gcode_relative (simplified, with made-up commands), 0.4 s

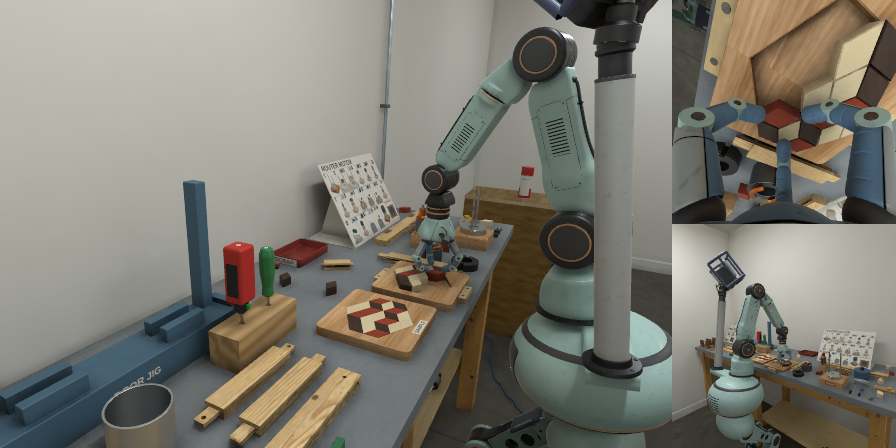R 277 -75 45, -1 -3 -100, 100 0 -1, 44, tips 0 -31 133, 26 15 133, -26 15 132. Base. Camera 21 1004 487, 44 -85 -29, -89 -46 2

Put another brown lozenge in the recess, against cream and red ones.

G91 G1 X47.0 Y41.1 Z11.2 A0.4 B-0.2 C0.4 S45.2
